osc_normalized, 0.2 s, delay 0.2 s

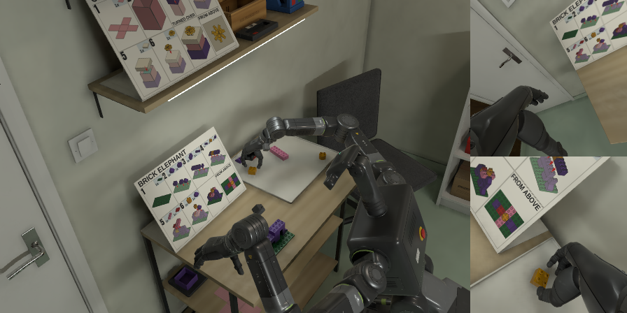R 689 -250 827, 0 0 -100, 99 16 0, 26, tips 15 18 124, 15 76 125, 6 43 74, -10 40 66, -22 39 60. L 499 411 1016, 0 0 -100, -100 0 0, 96, tips 15 12 123, 21 -106 124, 4 -106 125, -13 -107 122, -28 -104 102. Base. Camera 77 1090 2001, 36 -71 -61, -91 -41 -7

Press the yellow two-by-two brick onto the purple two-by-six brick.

[-0.002, -0.002, -0.020, 0.000, 0.000, 0.000, 0.69, 0.000, 0.014, 0.000, 0.001, -0.023, 0.000, 0.000, 0.000, 0.000, 0.000, 0.000, 0.000, 0.000, 0.000, 0.000, 0.000, 0.000, 0.000, 0.000, 0.000, 0.000, -1.00, 0.000, 0.000, 0.000, 0.000, 0.000, 0.000, 0.000, 0.000, 0.000, 0.000, 0.000, 0.000, 0.000, 0.000, 0.000, 0.000, 0.000, 0.000]
